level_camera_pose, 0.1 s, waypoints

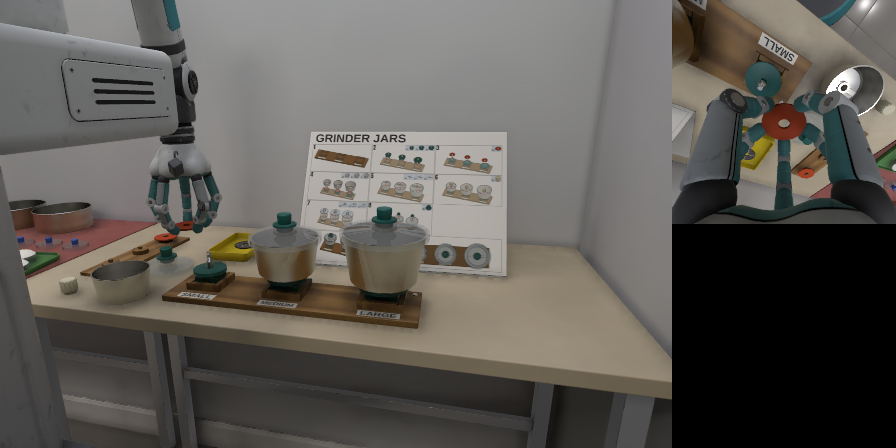R -285 216 783, 0 100 0, -78 0 62, 49, tips 0 -32 147, 31 -10 147, 19 26 147, -19 26 147, -31 -10 147. Base. Camera 346, 0 27 96, 100 1 0
R429554446500600500422500562049t500500500i500500500m500500500r500500500l500500500 B500500500

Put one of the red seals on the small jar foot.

R436556442500600499418500558034t500507498i491503497m495492497r506492497l509503497 B500501500
